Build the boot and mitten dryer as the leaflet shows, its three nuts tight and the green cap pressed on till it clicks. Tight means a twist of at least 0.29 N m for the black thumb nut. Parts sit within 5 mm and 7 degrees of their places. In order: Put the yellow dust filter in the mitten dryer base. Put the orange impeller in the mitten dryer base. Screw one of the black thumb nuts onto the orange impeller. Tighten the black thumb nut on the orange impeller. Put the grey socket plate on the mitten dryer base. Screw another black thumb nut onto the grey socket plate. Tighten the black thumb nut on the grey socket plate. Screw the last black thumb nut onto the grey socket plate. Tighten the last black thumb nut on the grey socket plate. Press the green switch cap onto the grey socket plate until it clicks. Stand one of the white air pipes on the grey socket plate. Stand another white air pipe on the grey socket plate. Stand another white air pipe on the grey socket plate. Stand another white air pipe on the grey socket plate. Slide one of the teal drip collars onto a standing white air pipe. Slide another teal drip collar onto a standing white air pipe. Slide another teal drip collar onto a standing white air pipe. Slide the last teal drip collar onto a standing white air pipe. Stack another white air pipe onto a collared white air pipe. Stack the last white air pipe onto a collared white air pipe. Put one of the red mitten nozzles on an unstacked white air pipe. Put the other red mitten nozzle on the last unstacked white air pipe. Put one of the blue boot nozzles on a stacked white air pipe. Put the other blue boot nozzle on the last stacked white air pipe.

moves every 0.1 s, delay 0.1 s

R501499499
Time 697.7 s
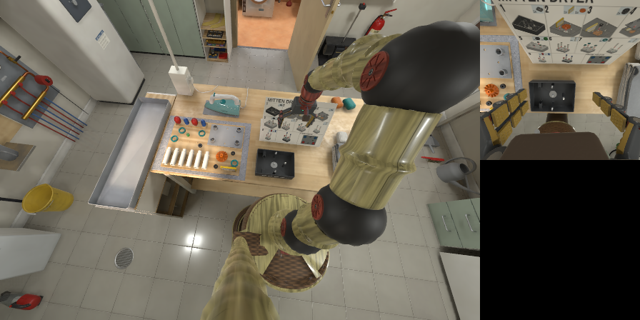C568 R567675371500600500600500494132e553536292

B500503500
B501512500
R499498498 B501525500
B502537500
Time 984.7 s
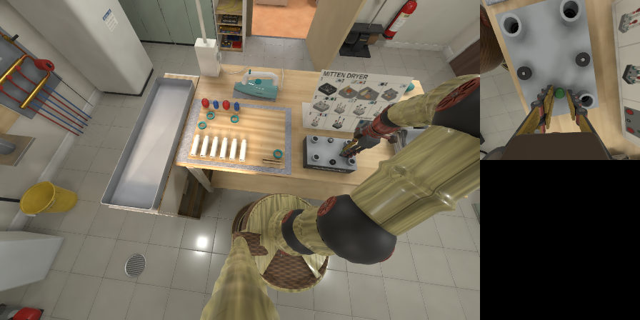C568 R629678335500600500532500595035e575539279

hold
hold
hold
hold
R498490499500501500503
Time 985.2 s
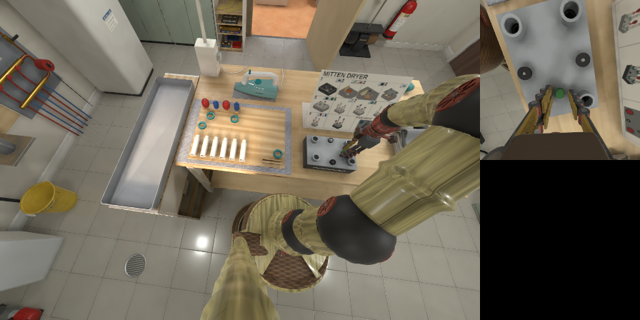C568 R629678335500600500532500595035e575538278

R495482499
R485478500500502500500
R471481499500504500500
R457484500501509500500
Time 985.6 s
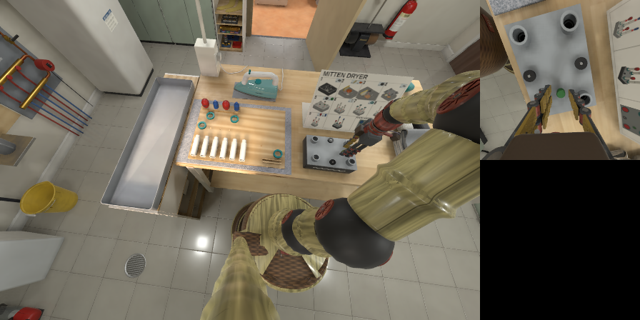C568 R623671336500600500535500594038e569535275

R448488501501514500500
R443492501502518500500
R442495501502519501500
R442497500502519502500
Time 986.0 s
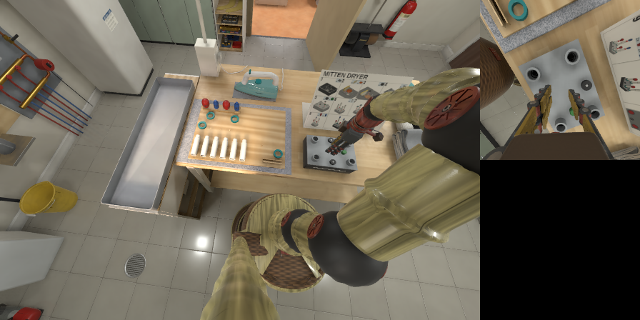C568 R605668336502600502552497586038e561532269

R443497501502520502500
R443498501502520502500
R443499501502519502500
R443499500502519502500
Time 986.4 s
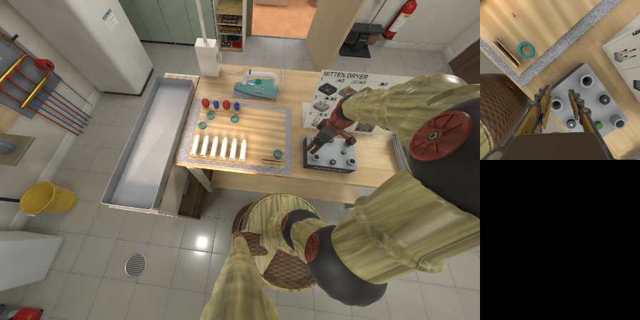C568 R579667338502600505575495566038e550529260

R443499501502519502500
R442499501502520503500
R443500500502520503500
R443499501502519503500
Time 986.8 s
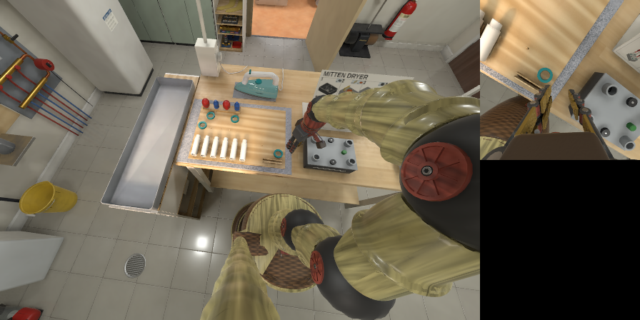C568 R557667339503600507590494543038e546529256

R443499501502519503500
R443499501502519504500
R444500500502519504500
R444501500502519504500
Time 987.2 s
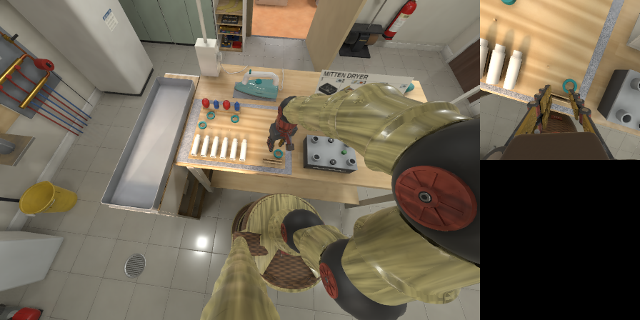C568 R534667339503599510598495518038e544529255

R444502501501519504500
R444505501501518504500
R446507502502516503500
R455511500501511503500
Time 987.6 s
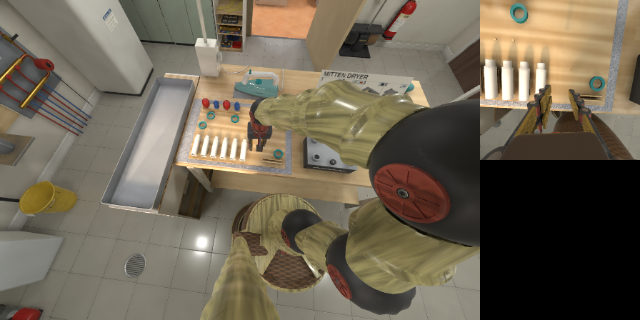C568 R512670340503599511600498493038e539530261

R466512500501507503500
R481516499500503502500
R491515500
R498510500
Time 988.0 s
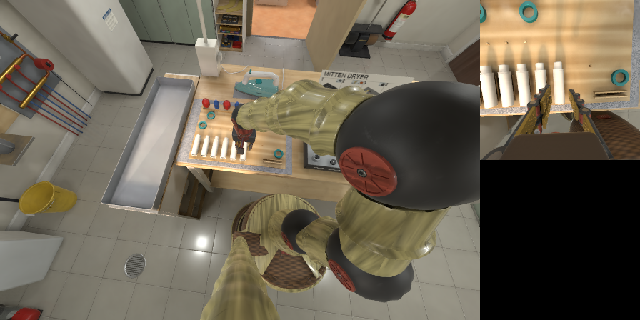C568 R502675340503599512599499487038e536532265

R501503499
hold
hold
hold
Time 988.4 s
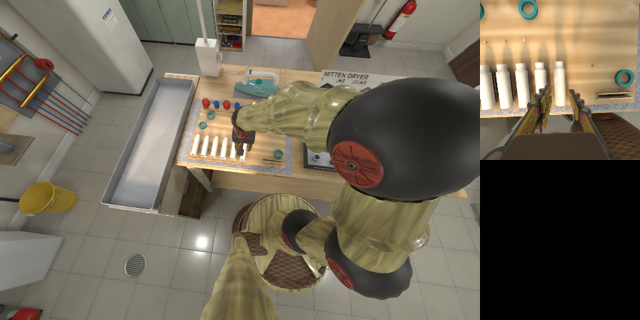C568 R502677340502599512599500487038e534533267

hold
hold
R502499499
hold
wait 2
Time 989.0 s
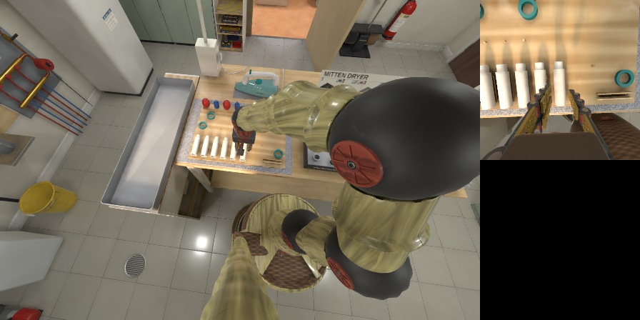C568 R502677340502599512599500487038e534533268

R501507499
R500516500
R500522500
R500521500
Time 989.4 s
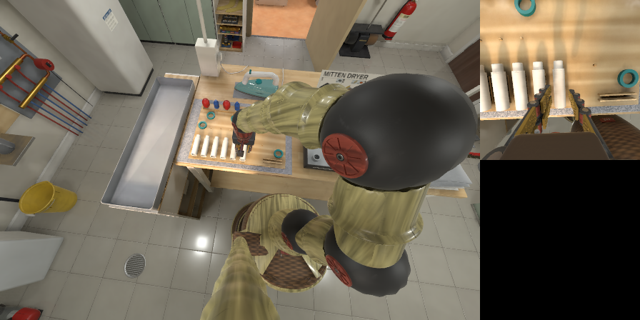C568 R502682341502599512599500487038e533534270

R501519498
R501515498
R501508499
hold
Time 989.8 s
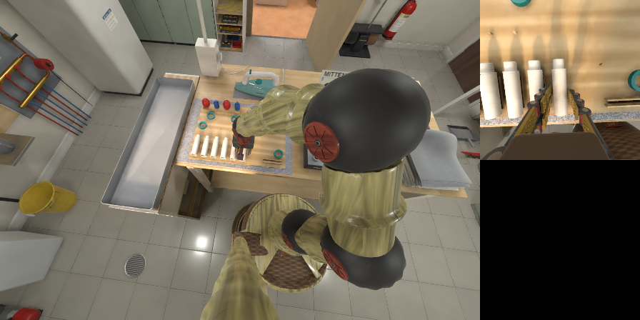C568 R502690340502599512599500487038e530537276

hold
R500498499500500500462
hold
hold
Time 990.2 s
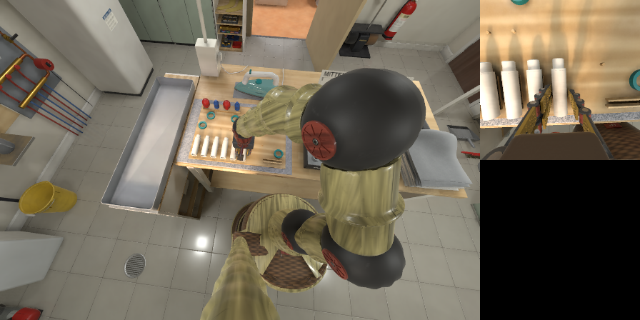C568 R502690340502599512599500487038e530537276

hold
hold
hold
hold
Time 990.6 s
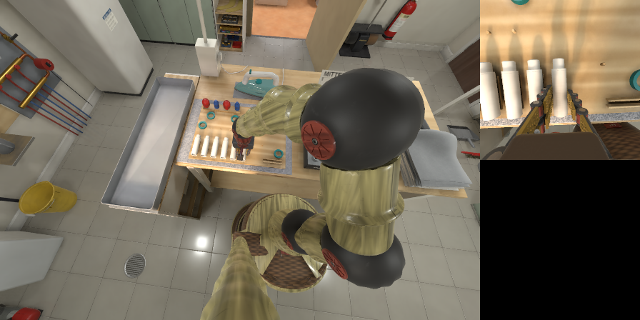C568 R502690340502599512599500487030e530537276

hold
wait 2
R502488499
R502478499
R505471500501499500500
